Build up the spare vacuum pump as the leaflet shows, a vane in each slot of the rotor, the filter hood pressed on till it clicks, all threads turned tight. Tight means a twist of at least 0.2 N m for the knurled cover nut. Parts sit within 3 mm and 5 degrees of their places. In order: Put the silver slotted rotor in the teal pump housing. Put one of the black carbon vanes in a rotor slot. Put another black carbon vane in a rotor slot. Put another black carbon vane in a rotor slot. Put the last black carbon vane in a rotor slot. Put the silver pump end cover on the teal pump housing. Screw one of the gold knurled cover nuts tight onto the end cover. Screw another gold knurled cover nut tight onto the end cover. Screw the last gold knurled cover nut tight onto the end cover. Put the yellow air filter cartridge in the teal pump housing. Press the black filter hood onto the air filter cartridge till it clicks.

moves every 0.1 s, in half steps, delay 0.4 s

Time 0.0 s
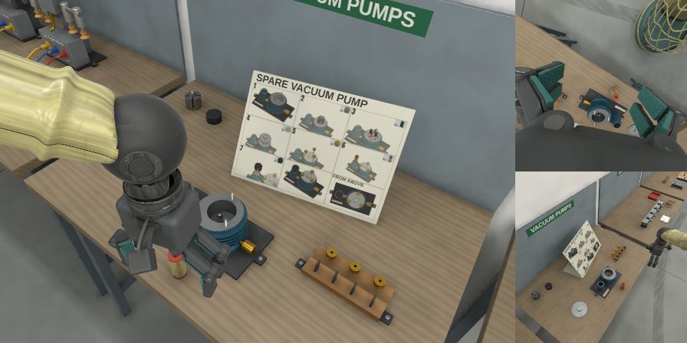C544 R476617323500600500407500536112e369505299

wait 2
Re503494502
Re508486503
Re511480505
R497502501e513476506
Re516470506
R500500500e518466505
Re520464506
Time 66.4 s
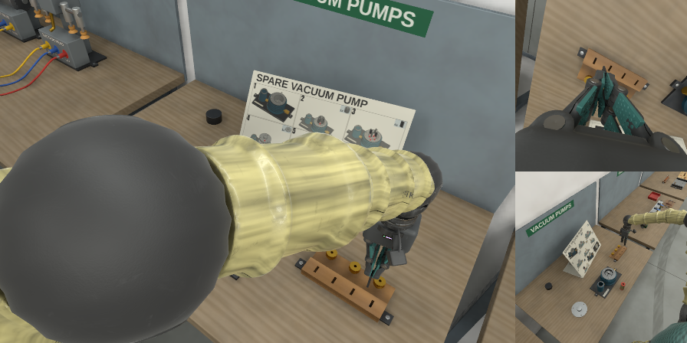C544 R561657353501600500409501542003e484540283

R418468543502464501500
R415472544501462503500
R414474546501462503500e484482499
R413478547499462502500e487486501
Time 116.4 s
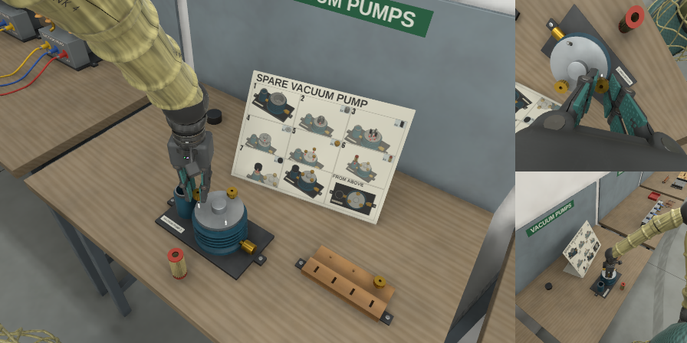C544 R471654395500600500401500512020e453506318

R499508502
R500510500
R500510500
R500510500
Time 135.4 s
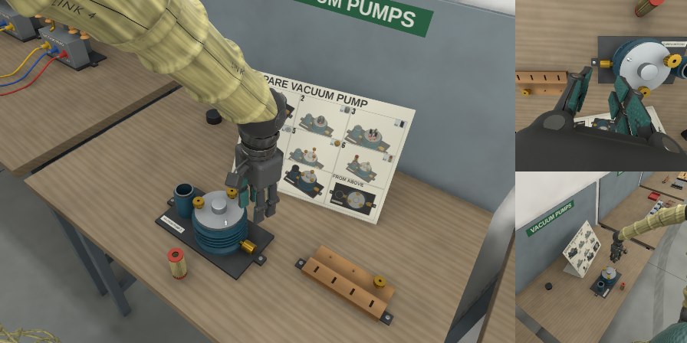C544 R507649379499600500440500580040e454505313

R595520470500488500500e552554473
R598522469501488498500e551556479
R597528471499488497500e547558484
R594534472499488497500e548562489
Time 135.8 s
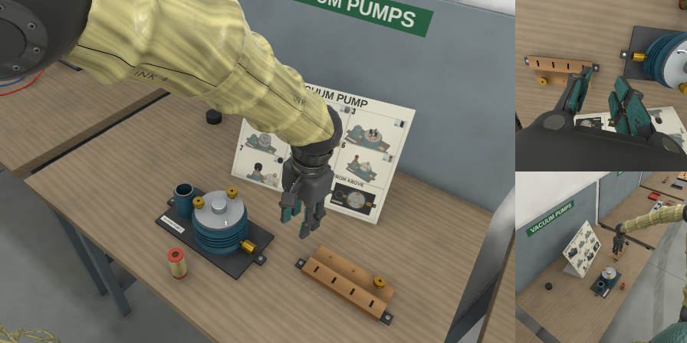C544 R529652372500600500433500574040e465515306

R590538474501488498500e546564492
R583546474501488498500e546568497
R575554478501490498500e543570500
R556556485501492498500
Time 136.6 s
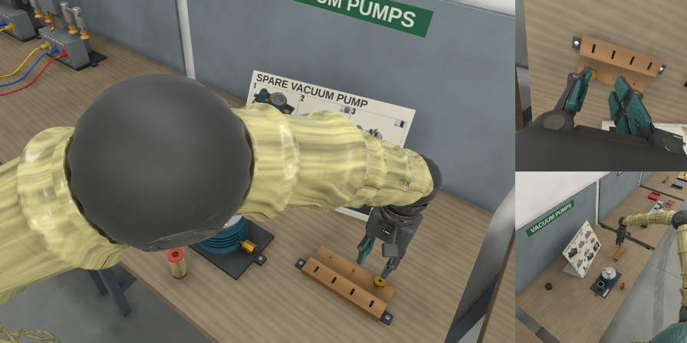C544 R569669358499600500421499561040e487543299

R499508502
R499502502
hold
hold
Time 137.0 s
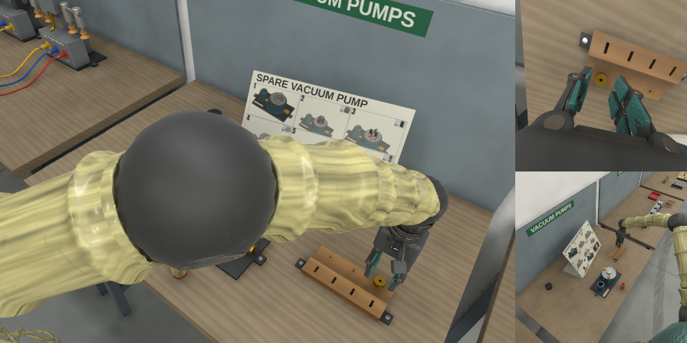C544 R573678357499600500420499560040e491551301

hold
hold
hold
hold
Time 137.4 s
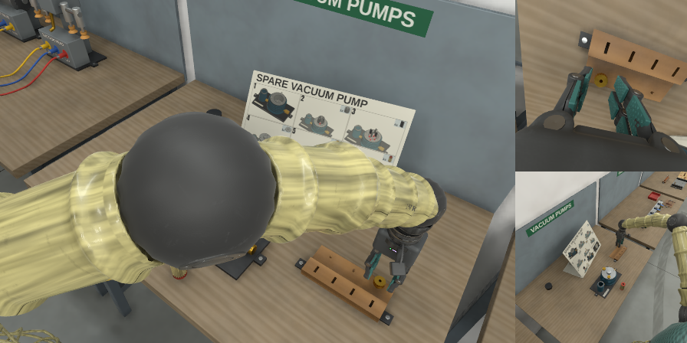C544 R573679357500600500420500560040e491552301

R499500502
hold
hold
hold
hold
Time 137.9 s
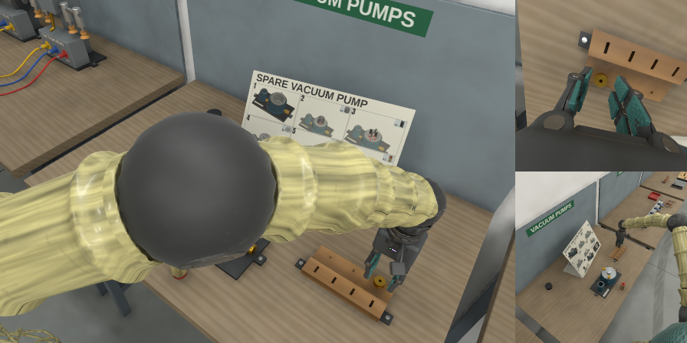C544 R573678357500600500420500560040e491552301

hold
R497496501
hold
hold
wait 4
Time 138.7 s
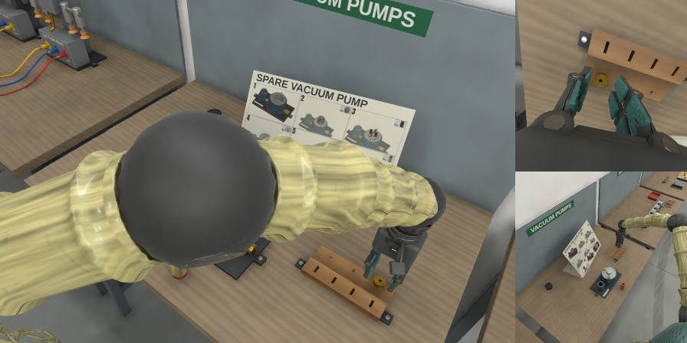C544 R573678358500600500420500560040e491552301

R498510499
R498522496
R499526497
R498522499
hold
R497500501
R499498502498500499460
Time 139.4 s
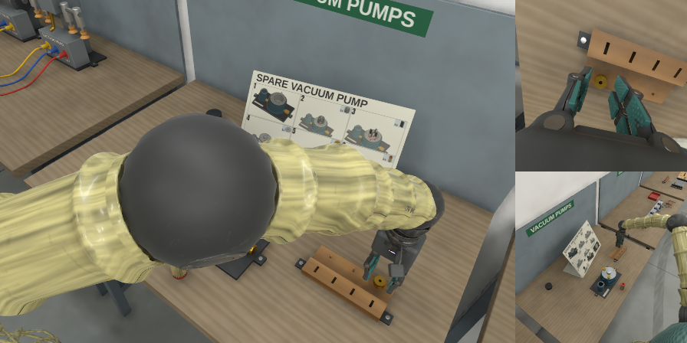C544 R573681357500600500420500560040e492553302

hold
R499498502500500500500
R498498499
hold
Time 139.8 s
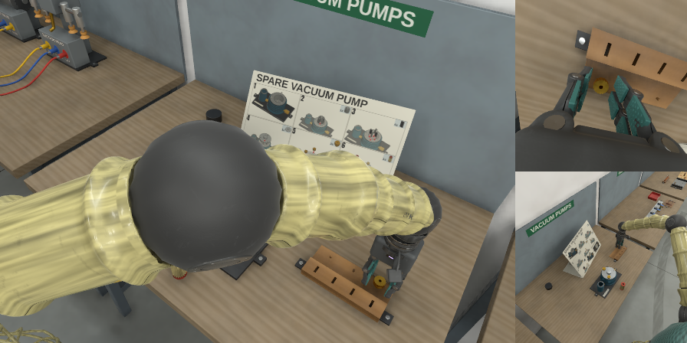C544 R573684357500600500420500560040e493554302

hold
hold
R499482502
R497462501
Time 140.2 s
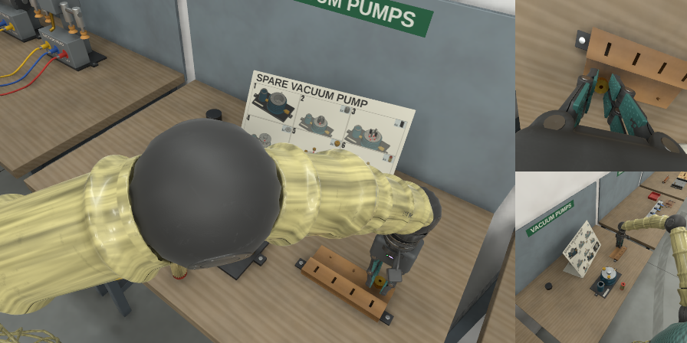C544 R573684357500600500420500560021e493554303

R491434503500506500500e484464484
R479418505500512500500
R461408512500514500500
R440412517498516499500
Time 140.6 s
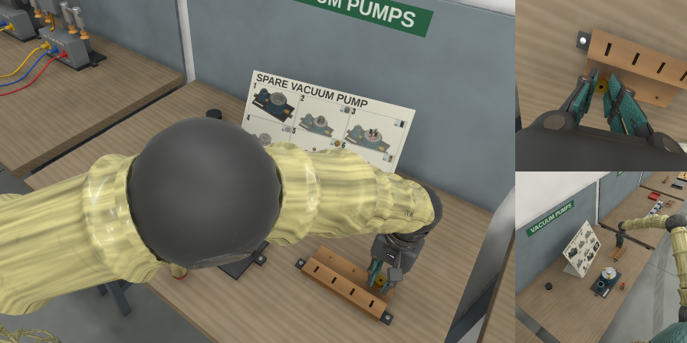C544 R573682357500600500420500560020e492554302

R421424524497516501500
R409438528499518502500
R403452529499518502500e448432506
R399460531499518502500e448436509
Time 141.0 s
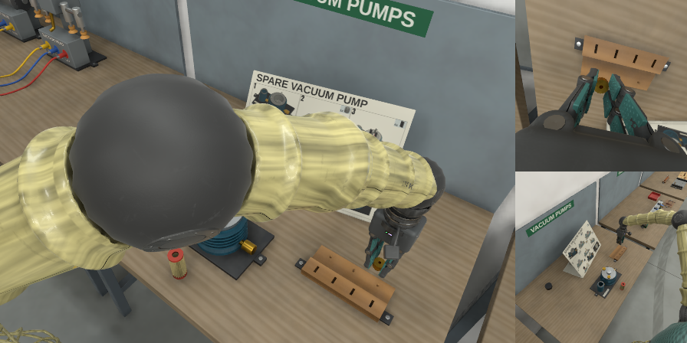C544 R567665359500600501425500567020e487543299

R397470532499516502500
R396476533499516502500
R393480534499518502500
R393484534500518500500
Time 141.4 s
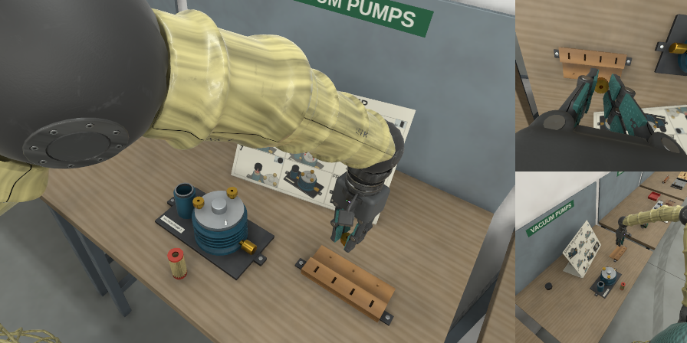C544 R550653364501600500433501575020e475525300

R391492533502516501500e444456530
R393496534501516503500e448462530
R394502532499518502500e449466540
R398508533500516500500
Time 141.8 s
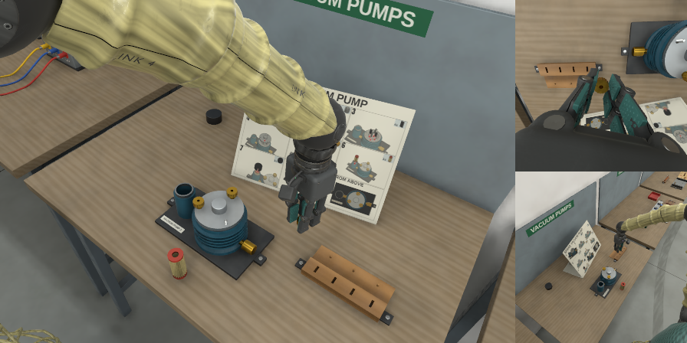C544 R525647372501600500445501584020e463512306

R413518528500512500500
R435524521501508503500
R463526511
R485520504
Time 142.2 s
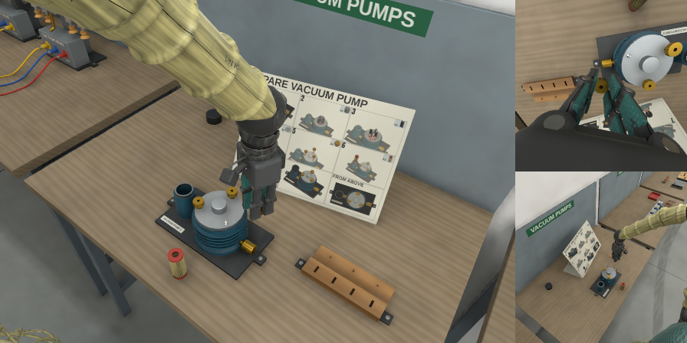C544 R505647378500600500455501589020e450503314

R494512501
R497504501
R499500502
hold
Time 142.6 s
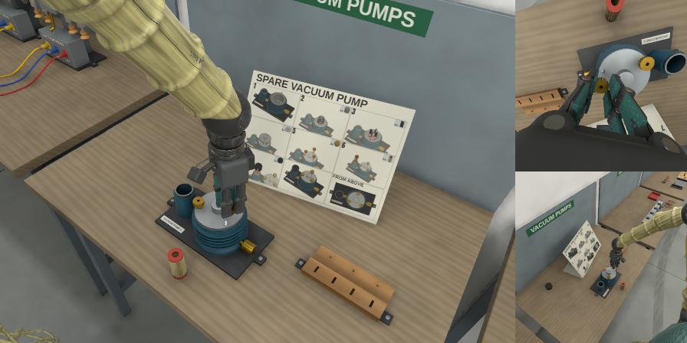C544 R490652383500600500461500592020e444500322

R500500500
hold
hold
hold
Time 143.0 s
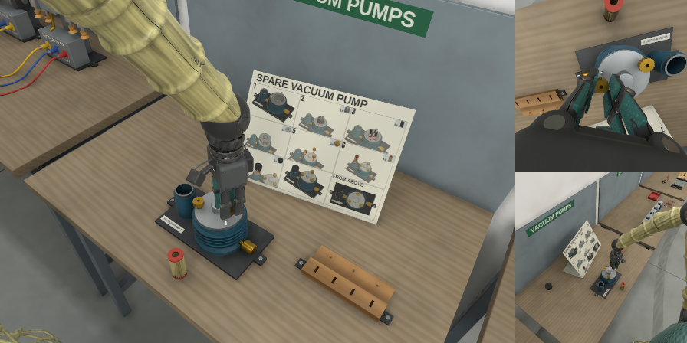C544 R490653383500600500461500592020e445501323

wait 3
R496500499
R492502497
R492502494
R492502494
R491502496
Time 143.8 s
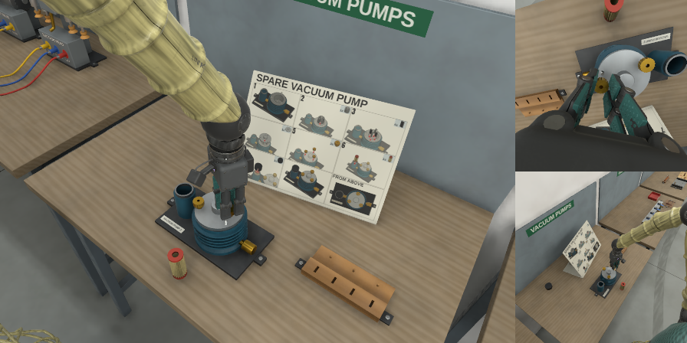C544 R490653383499600500461500592020e445501323

R492502497
R494504498
R498508499
R500508500
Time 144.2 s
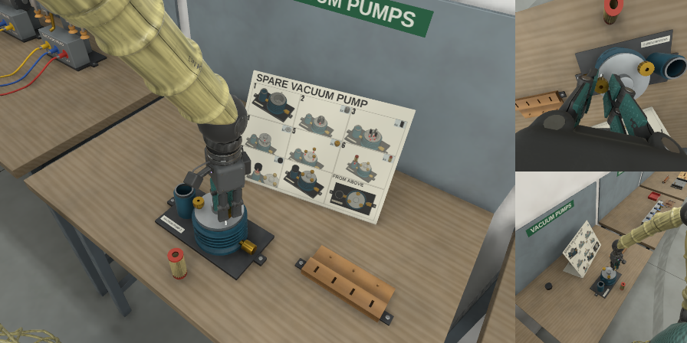C544 R488653382500600500461500592020e444501323

R499508502
R497508501
R498510499
R500510500
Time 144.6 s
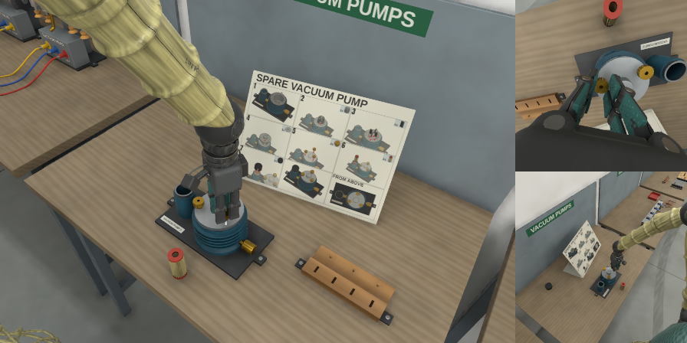C544 R487655382500600500461500592020e444501324

R500510500
hold
hold
hold
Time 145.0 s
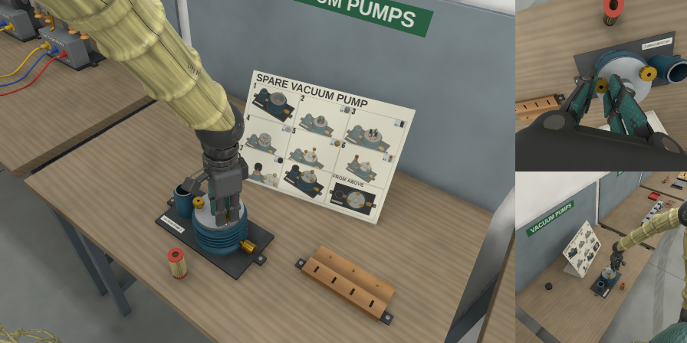C544 R487657382500600500461500592020e445502325

hold
hold
hold
hold
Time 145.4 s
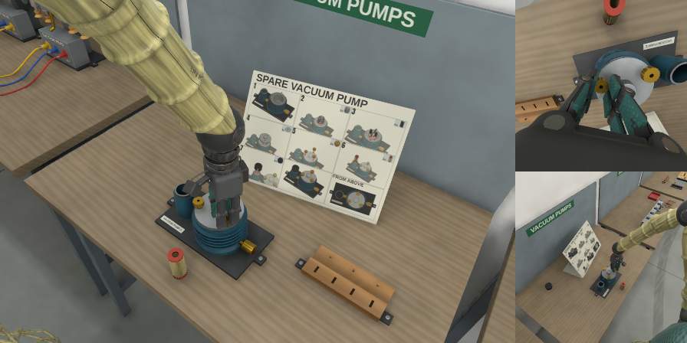C544 R487658382499600500461500592020e446502326

hold
R497498501498500499510
R497498501498500499508
hold
R500500500
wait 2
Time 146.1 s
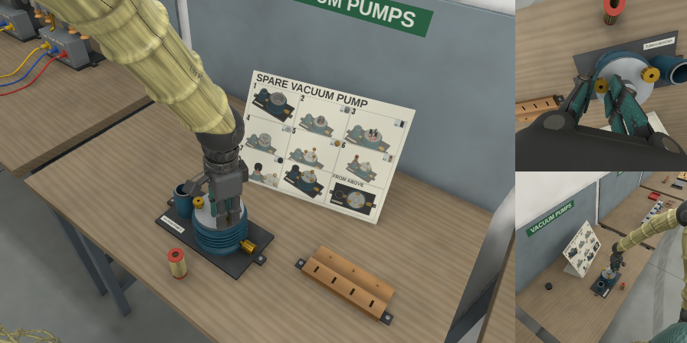C544 R487658382500600500460500592030e445502326

hold
R502500494
R508500488
R524500500
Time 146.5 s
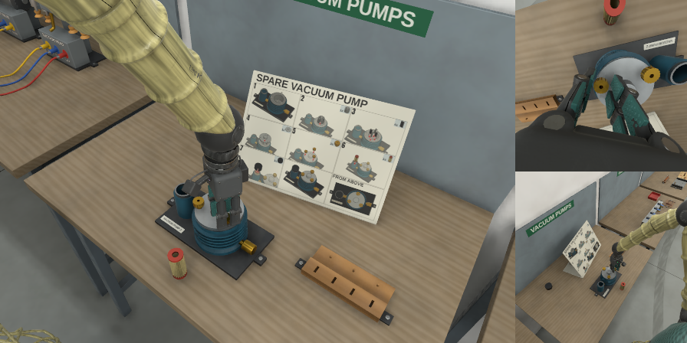C544 R487658382500600499461500592029e445502327

R537500513
R528500519
R504502519
R474498507501500498500
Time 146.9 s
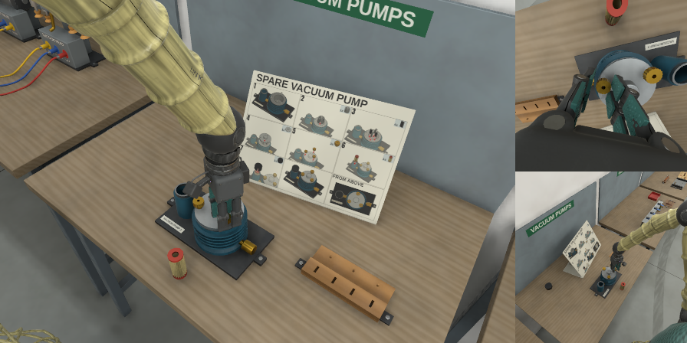C544 R488658381500600500460500592030e446502326

R457496493
R448496484
R453498483
R475498480
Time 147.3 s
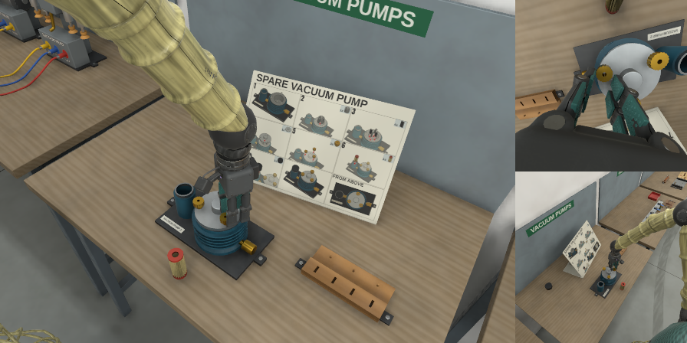C544 R492659385499600500461500592029e448504328

R496498481
R523500491
R542502506
R550500515
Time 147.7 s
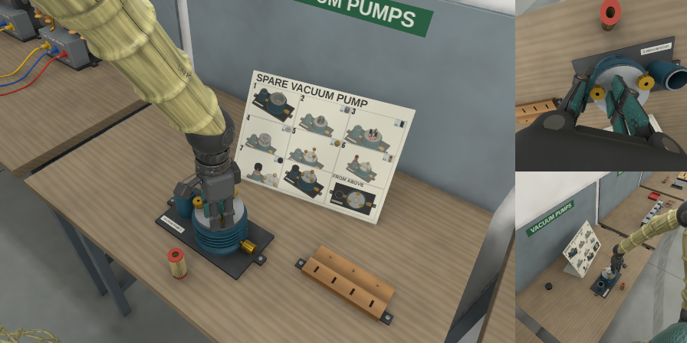C544 R483659380501600500461500592029e443501328

R548500515e525518502
R527500518
R502500518
R476500508
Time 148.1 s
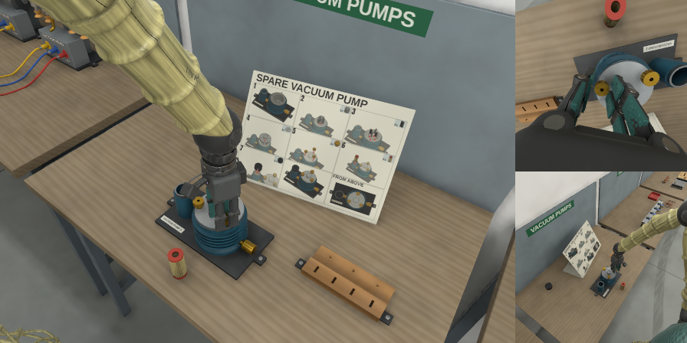C544 R486658381500600500460499592029e445502326

R458498494
R448498484
R451498484
R473498479
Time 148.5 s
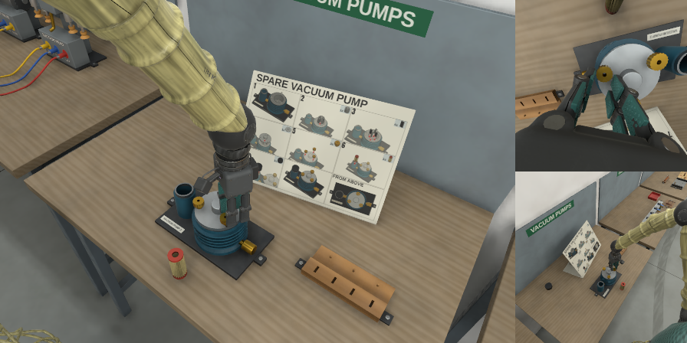C544 R492659384499600500461500592029e448504327

R498498482
R524500492
R542500506
R550500515
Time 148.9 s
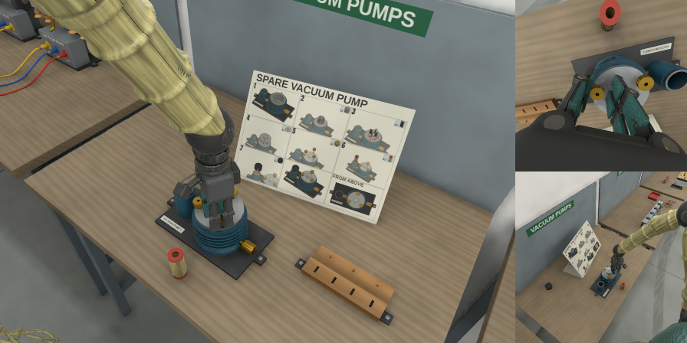C544 R484659381501600500461500592030e443501328

R547500517
R527500518e514514512
R502500518e502506516
R476500508
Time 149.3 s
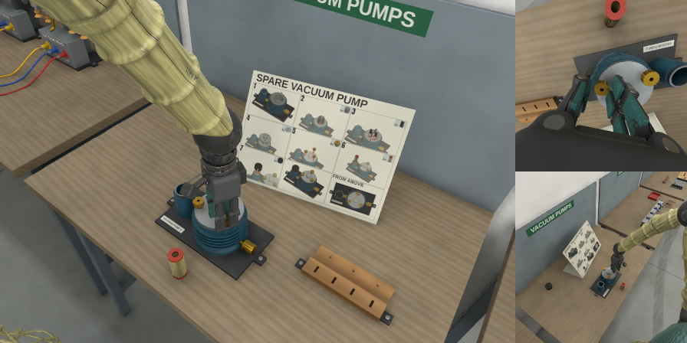C544 R486658381500600500460500592030e445502326

R458500494
R448498484
R451498484
R473498479
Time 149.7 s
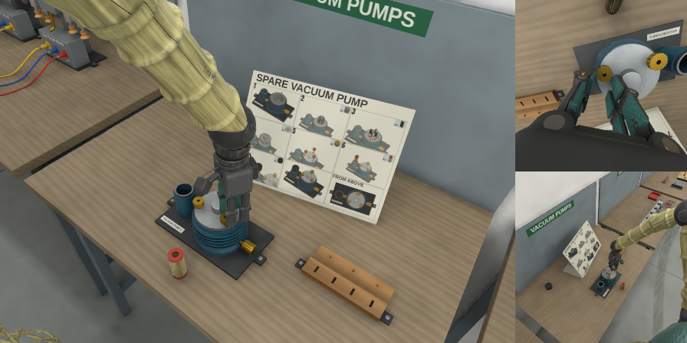C544 R492659384500600500461500592029e448504327

R498498482
R523500494
R542500506
R550500515
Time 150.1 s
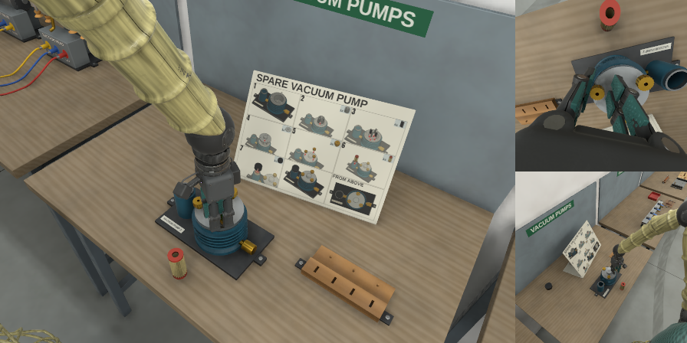C544 R483659380500600500461500592029e443501328

R548500515
R525500510
R502500504
R494500501
